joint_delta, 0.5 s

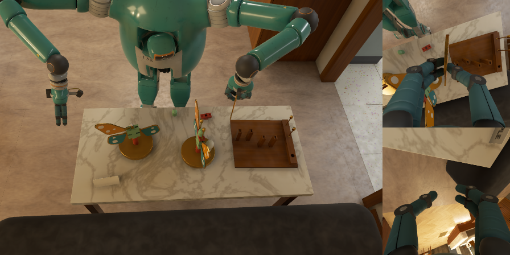R joints 89 94 -95 129 63 -61 43, 429 -358 152, 41 -12 -91, 86 40 33, 35, tips 0 -26 145, 12 26 147, -12 25 147. L joints 97 91 -78 119 114 -97 -55, 328 327 266, -22 5 -97, 23 97 0, 0, tips 0 7 145, 12 -8 146, -12 -8 146. Torso joints 481. Base. Camera 1024 142 1193, -50 2 -86, -7 100 6

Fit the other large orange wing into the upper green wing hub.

R500500500500500501499501t500500500i500500500m500500500 L580286551437542430502500t500482491i500514493m500514493 B500500500
